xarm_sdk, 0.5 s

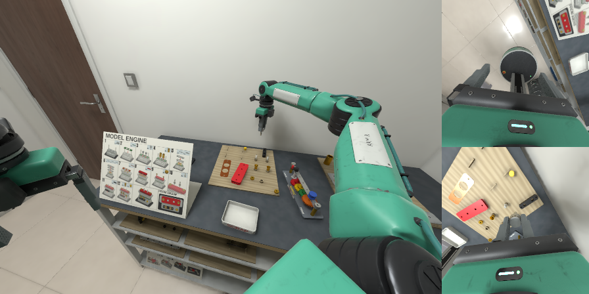R 639 -636 202, -1 1 -100, 28 -96 -1, 24. L 412 122 317, 0 0 -100, 0 -100 0, 110. Base. Head -32 33. Camera 132 -49 563, 71 -44 -55, -53 -85 0
right.set_servo_cartesian([639.3, -636.2, 201.7, -179.6, 0.2, 16.1])
right.set_gripper_position(189)
left.set_servo_cartesian([411.7, 121.9, 317.2, -179.9, 0.1, 0.0])
left.set_gripper_position(850)
base.move(0.0, 0.0, 0.0)
head.move(-32.1, 33.0)

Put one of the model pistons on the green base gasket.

right.set_servo_cartesian([638.4, -636.5, 202.2, -179.6, 0.1, 16.1])
right.set_gripper_position(11)
left.set_servo_cartesian([410.9, 121.7, 317.6, -179.9, 0.1, 0.0])
base.move(-1.2, 61.3, 15.8)
